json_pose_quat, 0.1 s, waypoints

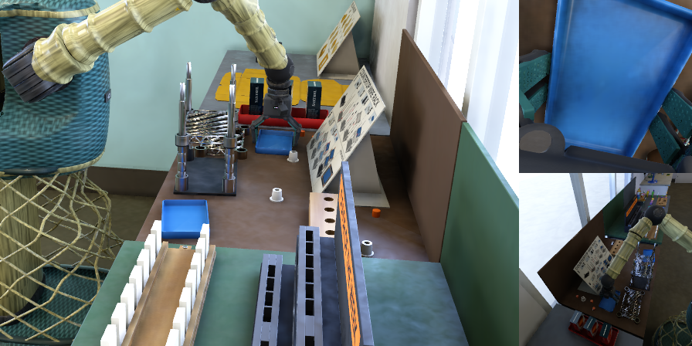R 697 71 11, 0 -1 -100, -100 3 0, 112. Base. Camera 747 -2013 753, -4 93 -38, 100 6 5
{"arm": {"position": [0.697, 0.071, 0.011], "rotation": [0.001, 0.696, -0.718, 0.003], "gripper": 0.112}, "base": [0.000, 0.000, 0.000]}

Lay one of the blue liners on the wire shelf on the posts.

{"arm": {"position": [0.696, 0.071, 0.011], "rotation": [-0.002, 0.699, -0.715, 0.000], "gripper": 0.106}}
